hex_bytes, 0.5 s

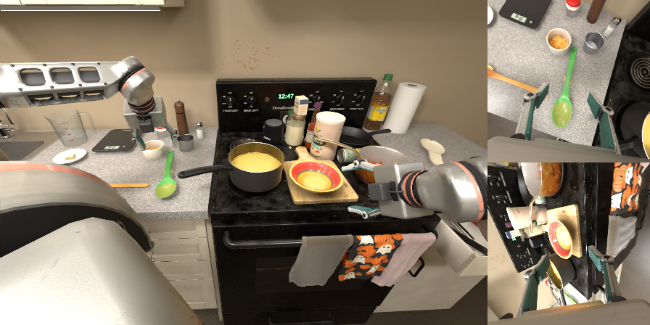R 276 373 435, -14 64 76, 12 77 -63, 90. L -282 365 653, -10 89 44, 98 0 21, 90. Camera 520, 0 56 83, 100 0 0

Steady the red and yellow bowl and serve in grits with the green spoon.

done
